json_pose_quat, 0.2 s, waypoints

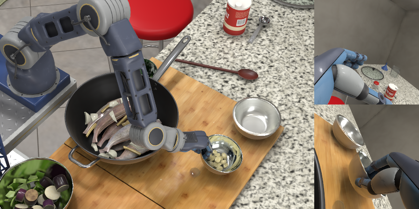R 277 -699 97, 25 -21 -95, 72 -61 32, 0, tips 15 36 104, 17 48 105, 5 43 105, -10 43 101. L 606 64 487, 4 -95 -32, -98 2 -19, 81, tips 13 10 103, 18 -89 104, 3 -89 105, -11 -90 102. Camera -509 -1034 1307, 54 34 -77, 57 -82 5
{"right": {"position": [0.277, -0.699, 0.097], "rotation": [0.148, 0.895, 0.415, 0.069], "gripper": 0.000, "thumb": [0.015, 0.036, 0.104], "index": [0.017, 0.048, 0.105], "middle": [0.005, 0.043, 0.105], "ring": [-0.010, 0.043, 0.101]}, "left": {"position": [0.606, 0.064, 0.487], "rotation": [0.358, 0.527, -0.618, 0.460], "gripper": 0.081, "thumb": [0.013, 0.010, 0.103], "index": [0.018, -0.089, 0.104], "middle": [0.003, -0.089, 0.105], "ring": [-0.011, -0.090, 0.102]}}

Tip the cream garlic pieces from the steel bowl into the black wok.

{"right": {"position": [0.268, -0.684, 0.145], "rotation": [0.151, 0.885, 0.434, 0.073], "thumb": [0.017, 0.066, 0.085], "index": [0.016, 0.028, 0.095], "middle": [0.004, 0.031, 0.098], "ring": [-0.010, 0.040, 0.100]}, "left": {"rotation": [0.358, 0.527, -0.618, 0.461]}}
